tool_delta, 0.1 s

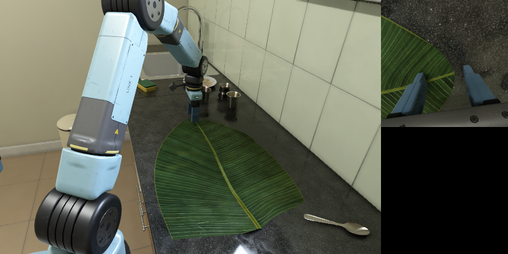R 30 557 1024, 0 100 0, -23 0 97, 60. Camera 1483, 2 52 86, 100 -4 0

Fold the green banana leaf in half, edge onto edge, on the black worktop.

R500500512
